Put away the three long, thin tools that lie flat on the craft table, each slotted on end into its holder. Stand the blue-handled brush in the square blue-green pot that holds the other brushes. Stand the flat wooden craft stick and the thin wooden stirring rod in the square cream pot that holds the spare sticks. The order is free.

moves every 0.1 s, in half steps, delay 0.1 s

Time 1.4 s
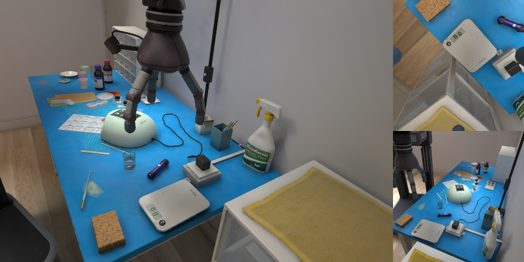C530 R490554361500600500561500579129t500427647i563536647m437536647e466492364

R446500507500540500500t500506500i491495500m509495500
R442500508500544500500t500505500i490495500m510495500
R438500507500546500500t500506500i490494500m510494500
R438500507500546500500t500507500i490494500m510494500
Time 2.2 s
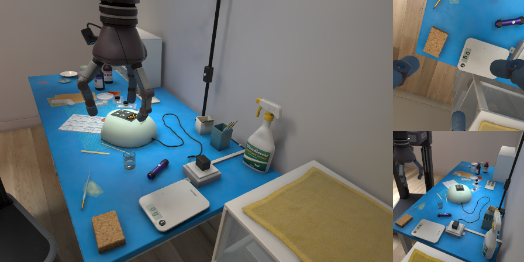C530 R471554364500600500592500540080t500446647i539523646m461523646e447492367

R436500508500546500500t500508500i489494488m511494488
R438500507500546500500t500511495i490494492m510494492
R436500508501546502500t500512491i490495496m510495496
R438500507501546502500t500512488i492495498m508495498
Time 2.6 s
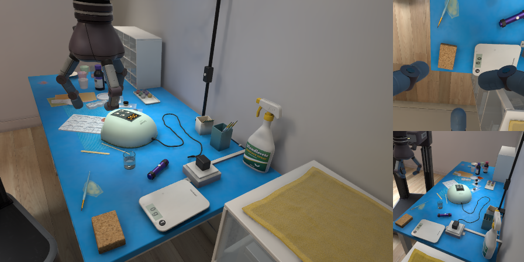C530 R460554365500600500599500513051t500458644i526515634m474515634e436492368

R436500508500546500500t500512490i495497499m505497499
R438500507500546500500t500509495i497498500m503498500
R440500509500544500500t500507498
R446500507500540500500t500505500
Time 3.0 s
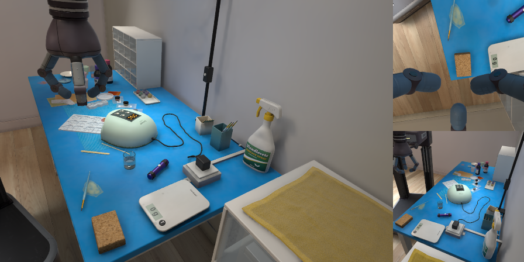C530 R449554366500600500599500486032t500472633i519511633m481511633e426492370

R456500506500534500500t500505500
R466500504500530500500t500504500
R478500502500542500500
R490500501500562500500
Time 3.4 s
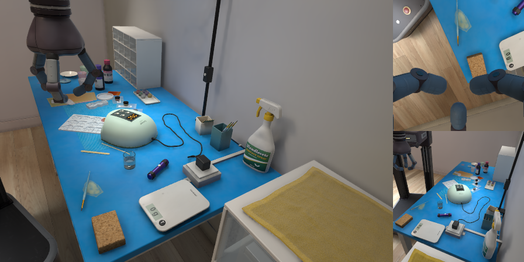C530 R443554367500600500595500469028t500478633i519511633m481511633e418492371

R496500501500590500500
R500500500500612500500
R500500500500626500500
R500500500500632500500
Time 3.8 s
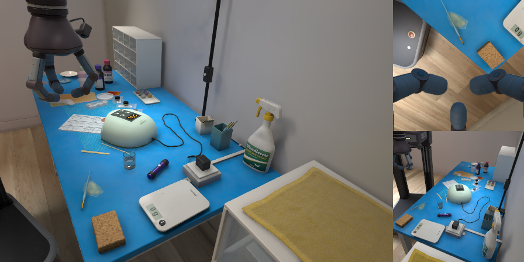C530 R441554368500600500565500424027t500478633i519511633m481511633e416492371

R500500500500634500500
R500500500500634500500
R500500500500634500500
R500500500500634500500
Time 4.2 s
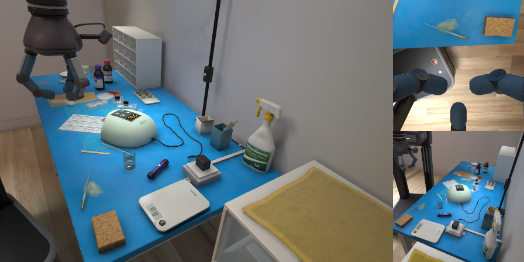C530 R441554368500600500504500400027t500478633i519511633m481511633e417492371

R500500500499634498500
R500500500499632498500
R500500500500622500500
R500500500500606500500
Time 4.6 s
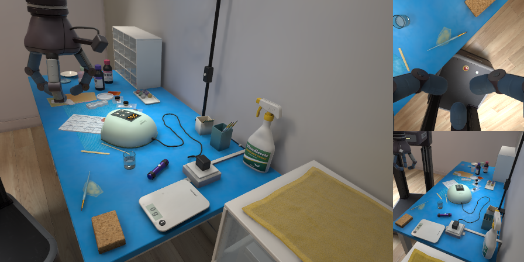C530 R441554368500600500427500432027t500478633i519511633m481511633e416492371

R500500500500582500500
R500500500500560500500
R500500500500536500500
hold
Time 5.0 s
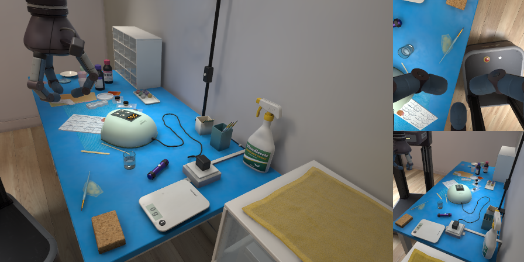C530 R441554368500600500404500472027t500478633i519511633m481511633e416492371

hold
hold
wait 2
R500504500
R500512500e500514500
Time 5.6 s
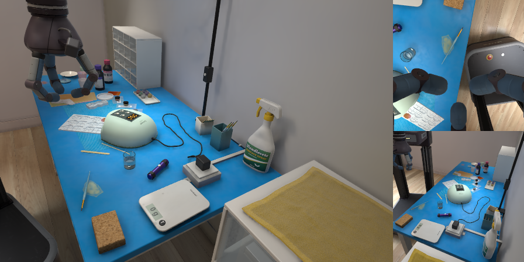C530 R441554368500600500403500477027t500478633i519511633m481511633e416492371

R500524500e500524500
R500536500e500536500
R500548500e500546500
R500558500e500554500
